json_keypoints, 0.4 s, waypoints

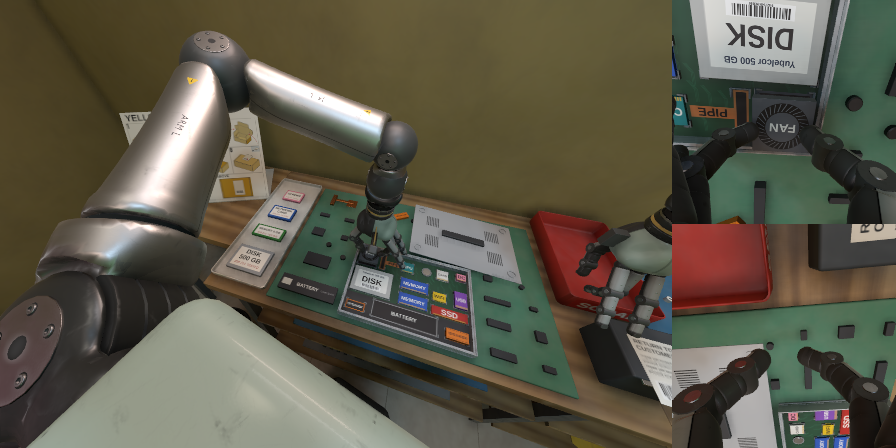R 577 -294 136, 0 0 -100, -98 -20 0, 21, tips 0 -20 145, 23 102 129, 0 19 147, -23 102 129. L 474 138 58, -1 2 -100, -22 98 2, 32, tips 0 22 145, 23 -88 140, 0 -28 146, -23 -87 141. Base. Head 30 48. Camera 123 39 551, 58 34 -74, 50 -86 0
{"right": {"points": [576.1, -294.0, 255.6, 596.8, -289.9, 135.7, 556.6, -298.3, 135.5], "thumb": [0.0, -20.1, 145.1], "index": [23.0, 102.4, 129.4], "middle": [0.0, 18.7, 146.5], "ring": [-23.0, 102.4, 129.4]}, "left": {"points": [474.3, 134.9, 177.7, 467.9, 163.4, 58.4, 479.3, 112.3, 57.1], "thumb": [0.0, 22.0, 144.9], "index": [23.0, -87.7, 140.4], "middle": [0.0, -28.1, 146.5], "ring": [-23.0, -87.0, 140.9]}, "base": [0.0, 0.0, 0.000], "head": [0.528, 0.833]}

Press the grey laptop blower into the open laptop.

{"right": {"points": [576.2, -292.9, 255.9, 597.0, -288.8, 136.0, 556.5, -297.4, 135.8], "thumb": [0.0, -19.7, 145.1], "index": [23.0, 102.6, 129.2], "middle": [0.0, 19.0, 146.6], "ring": [-23.0, 102.4, 129.9]}, "left": {"points": [474.1, 136.3, 175.5, 469.9, 156.9, 55.9, 478.0, 120.4, 55.1], "thumb": [0.0, 17.9, 143.5], "index": [23.0, -87.5, 140.5], "middle": [0.0, -21.4, 145.0], "ring": [-23.0, -86.9, 141.0]}, "base": [-0.4, -0.4, 0.000]}
